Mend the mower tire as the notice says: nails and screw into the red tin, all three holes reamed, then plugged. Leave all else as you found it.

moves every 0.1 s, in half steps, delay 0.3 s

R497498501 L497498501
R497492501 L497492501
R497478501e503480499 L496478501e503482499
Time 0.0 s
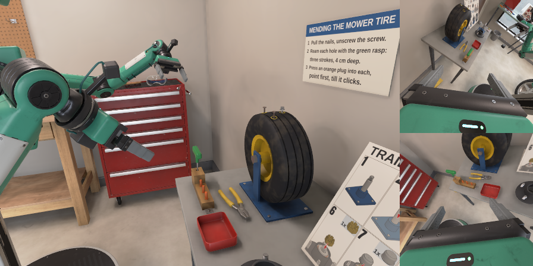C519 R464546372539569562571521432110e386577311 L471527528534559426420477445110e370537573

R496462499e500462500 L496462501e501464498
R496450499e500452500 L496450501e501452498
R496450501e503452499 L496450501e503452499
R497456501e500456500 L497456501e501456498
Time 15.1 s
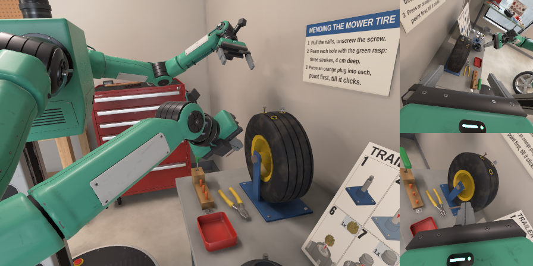C519 R522561393558554561576437484001e429549292 L537515489514559420408477467110e451525559

R467576482500512538500
R469572484500512536500
R471574486502512536500
R475574488502512536500
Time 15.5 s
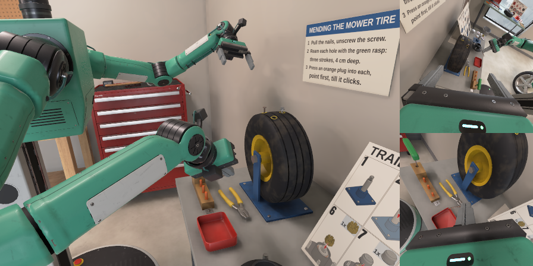C519 R516577388547568557588459476001e425551292 L537515489514559420408477467110e451525559

R480570493500512534500
R488562495500510530500
R492550498501508524500
R494538500501506518500
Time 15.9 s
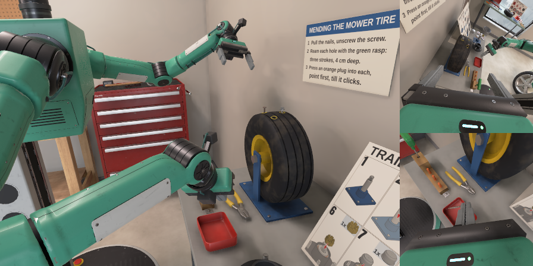C519 R511593386532577554593484468001e424552293 L537515489514559420408477467110e451525559

R494520502499504510500
hold
hold
hold
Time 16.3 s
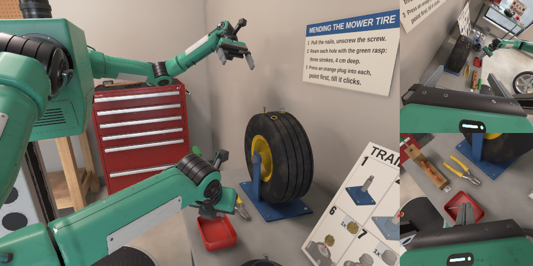C519 R509603385522582553593499462001e426555295 L537515489514559420408477467110e451525559

hold
hold
R500498500
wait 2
R498498500
hold
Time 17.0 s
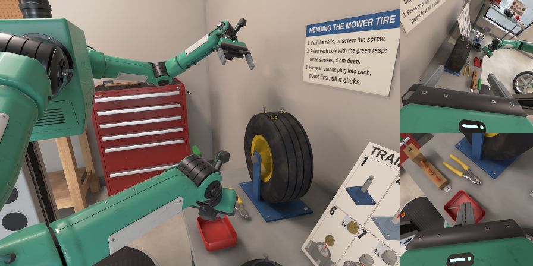C519 R510604385522582553592499462001e426556295 L537515489514559420408477467110e451525559

R498500500
R498516504
R498536506500500502500
R498546508
R498548504500500500500
R498540502
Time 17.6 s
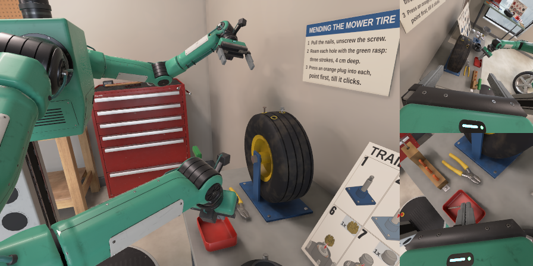C519 R510606385522582553593500462001e426556296 L537515489514559420408477467110e451525559

R496532502
R498516502
R498506500
hold
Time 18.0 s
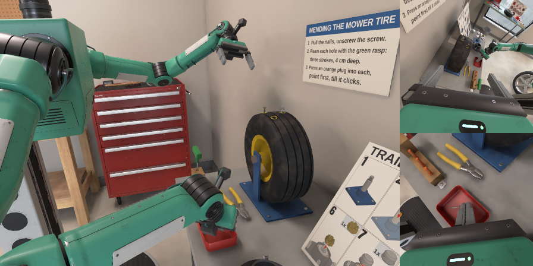C519 R510616386522582553593500462001e425561298 L537515489514559420408477467110e451525559

hold
R498496502500500500512
hold
hold
R498498500
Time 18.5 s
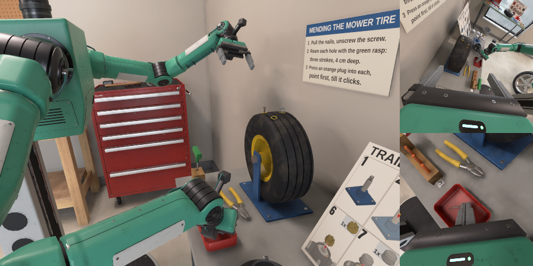C519 R510617386522582553593500462001e425562299 L537515489514559420408477467110e451525559

R498496500500500498500
R500478500499496490500
R500454502499492482500
R504434502498488474500
